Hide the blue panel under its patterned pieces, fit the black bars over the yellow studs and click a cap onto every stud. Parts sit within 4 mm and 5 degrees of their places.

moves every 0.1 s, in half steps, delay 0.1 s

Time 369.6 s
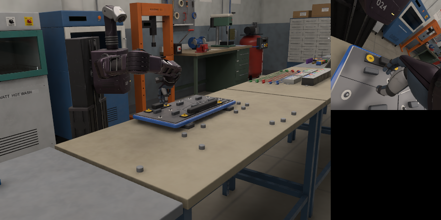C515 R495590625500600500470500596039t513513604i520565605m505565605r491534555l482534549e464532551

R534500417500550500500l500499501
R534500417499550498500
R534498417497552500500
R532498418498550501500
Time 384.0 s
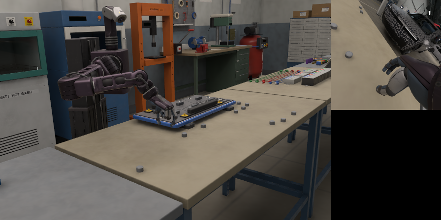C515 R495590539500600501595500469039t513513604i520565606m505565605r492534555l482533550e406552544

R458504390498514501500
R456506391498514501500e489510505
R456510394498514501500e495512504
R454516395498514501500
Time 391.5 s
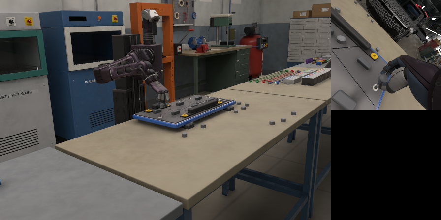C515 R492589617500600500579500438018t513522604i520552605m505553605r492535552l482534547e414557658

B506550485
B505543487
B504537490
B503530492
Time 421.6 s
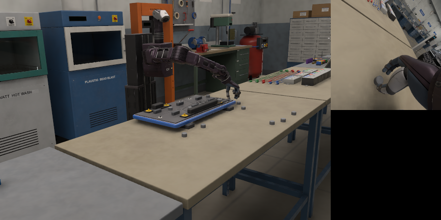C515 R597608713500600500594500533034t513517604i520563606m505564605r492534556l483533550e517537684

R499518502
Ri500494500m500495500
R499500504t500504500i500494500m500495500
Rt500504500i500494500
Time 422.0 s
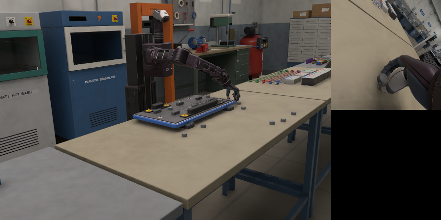C515 R597611713500600500594500533024t513521605i520556606m505558605r492534556l482533550e518540684

Rt500504500i500493500m500495500
Rt500499500i500499499m500495500
Rm500495500
Rt500504499i499495499m500500499
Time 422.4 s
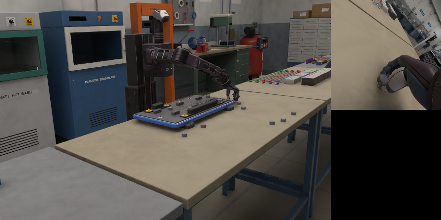C515 R597611713500600500594500533020t512521605i520553606m505553605r492534556l482533550e518540684

Rt500508498i499494499r500500498l500500499
R499496502t500508499m500501500l500500498
R499482502t501506499i500496499r500500497
R499464502m500498500l500500498
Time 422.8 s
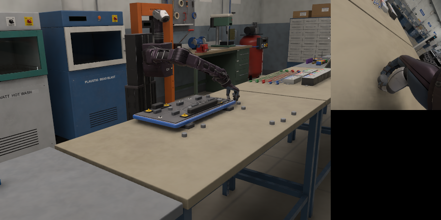C515 R597611713500600500594500533018t512522605i520552606m505554605r492534554l482533549e518540684

R492438501
R483418499499498502500e471452488
R461416498499494502500e455448480
R440428496500490500500e436460471
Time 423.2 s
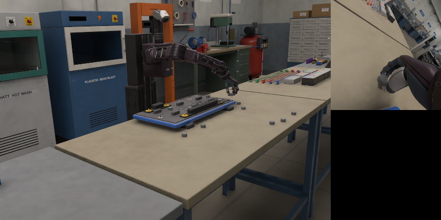C515 R594598713500600500594500534018t512522605i521552606m505553605r492534553l482533547e515534683

R417452493500486500500e421478464
R401476491500484500500e410490463
R385490489500482503500
R377496488502482501500
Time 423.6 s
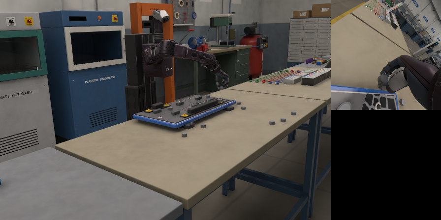C515 R574589710501600500590500544017t512522605i521551606m505553605r492534552l482533547e494528674

R373502487502480501500
R370504488499480502500
R372508489499480502500
R376510490500480503500
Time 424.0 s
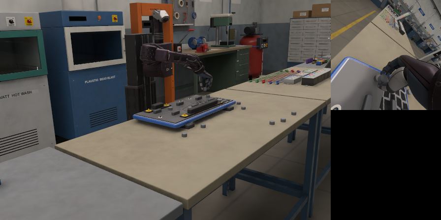C515 R548590707501600499583500556017t512522605i521551606m505553605r492534552l482533547e469535671

R395512489500482503500
R421510491500486503500
R457508497
hold
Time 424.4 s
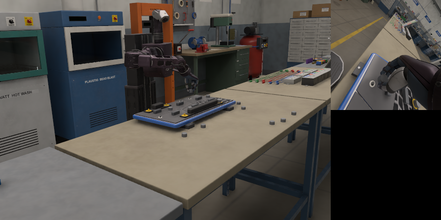C515 R531592706500600500577500564017t512522605i521551606m505553605r492534552l482533547e451541673

R500502503500500500500
R502500501500500500500
hold
hold
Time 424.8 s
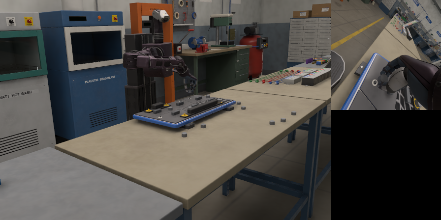C515 R531592706500600500577500564017t512522605i521551606m505553605r492534552l482533547e451541673

R502514504
R502528507
R501534506
R500530503
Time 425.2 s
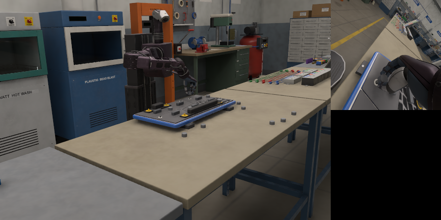C515 R531596706500600500577500564017t512522605i521551606m505554605r492534552l482533547e452542673

R500526503
R500524503
R502514501
hold
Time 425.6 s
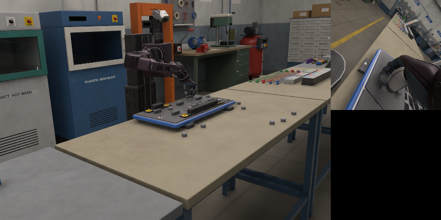C515 R531601706500600500577500564017t512522605i521551606m505554605r492534552l482533547e453543673

hold
Rt501504499m500499499r500501499
Rt500501500i500499500m500499500r500500499
Rt500499500i500501500m500501500r500499500
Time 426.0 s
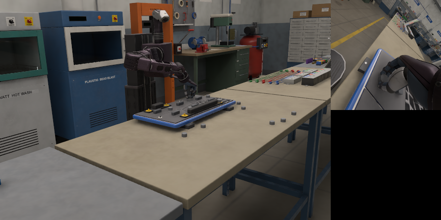C515 R531601706500600500577500564018t513522605i521551606m505554605r492534552l482533547e453543673

Rt500497500i500503500m500503500r500499501
Rt500495500i500505500m500506500
Rt500495500i500509500r500500501l500500501
Rt500499500i499507500r500500501
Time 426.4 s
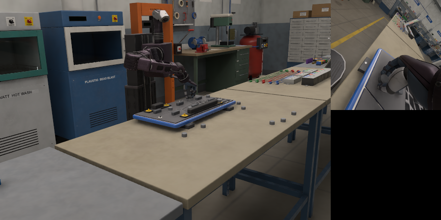C515 R531601706500600500577500564027t512518605i521556606m505559605r492533553l482533548e453543673

Rr500500502l500500501
R500496503l500500501
R500482500l500500501
R500468500t500506500i500493500m500495500r500501501l501500502
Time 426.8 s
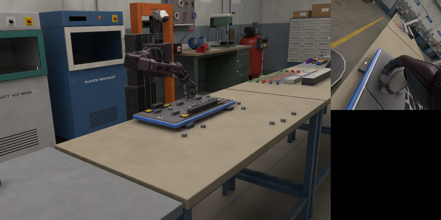C515 R531601706500600500577500564029t512518605i520560606m505560605r492533554l482533549e453543673

R500470500
R500484500t500506500i500493500m500495500
R502494501t500505500i500493500m500495500
Rt500505500i500493500m500495500
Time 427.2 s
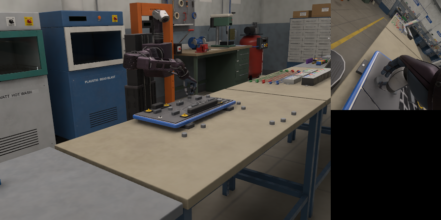C515 R531596706500600500577500564017t513524605i520553606m505555605r492534555l482533550e451542673

Rt500505500i500493500m500495500
Rt500505500i500492499m500494500
R500504503t500505500m500495500
R500506503t500505500m500494500
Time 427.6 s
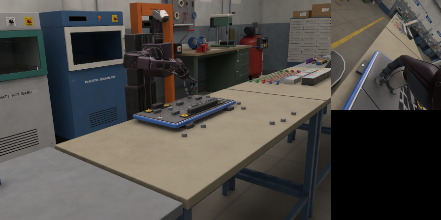C515 R531596706500600500577500564002t513531605i520543605m505547606r492534555l483533550e452542673

R500508500t500506500m500495500
R500508500t500504499i499498500m500498499
R500514503t502516493i498492497m499493496r500500498l500500498
R500518503t502520491i497489496m499491495
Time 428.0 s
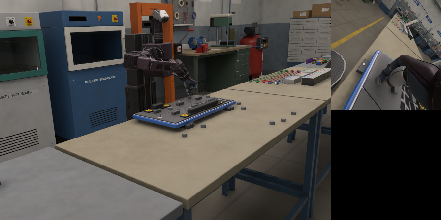C515 R531597706500600500577500564000t513534605i520542606m505543605r492534555l482533550e452542673

R502526501t502514495i498493497m500494498r500500497l500500498
R503530502t502508498i499497499m500499500l500500498
R504530501
hold
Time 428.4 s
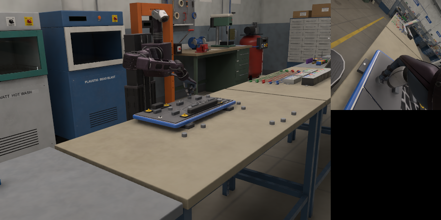C515 R531598706501600499577500563000t511534604i520539605m505541604r492534552l482533548e452542673

hold
R504514501
R504498501t502508497i499498499l500500501
R510482500t501501499i501504501m501504500r500500501
R519466502500502500500t500488500i501516502m501515501r500500502
